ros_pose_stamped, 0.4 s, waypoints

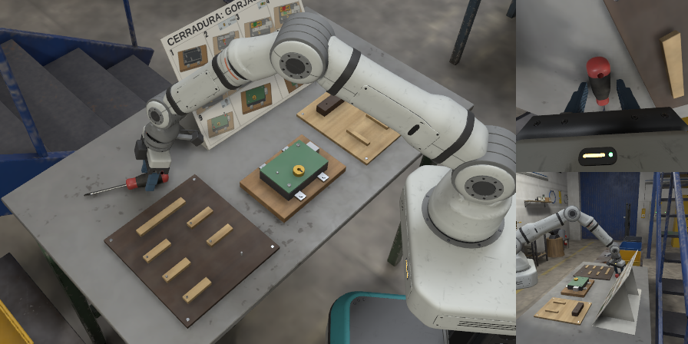R 757 -117 17, 30 12 -95, -36 93 0, 48. Base. Camera 415 720 1124, 6 -62 -78, -100 -9 0
pose: {position: {x: 0.7568, y: -0.1173, z: 0.0166}, orientation: {x: -0.182, y: 0.970, z: 0.030, w: 0.158}}
gripper: {position: 0.0476}
base: {forward: 0.0000, left: 0.0000, turn_left: 0.000}

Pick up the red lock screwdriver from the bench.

pose: {position: {x: 0.7507, y: -0.1202, z: 0.0170}, orientation: {x: -0.174, y: 0.935, z: 0.059, w: 0.304}}
